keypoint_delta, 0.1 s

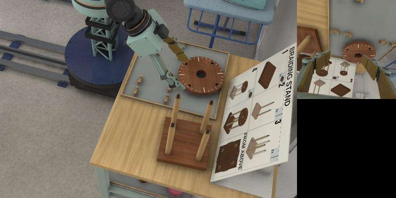R 144 978 769, 60 79 -10, 18 -1 98, 116. Camera 1092, 3 83 55, 100 -3 0

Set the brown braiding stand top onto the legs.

R551501530458520466476520544
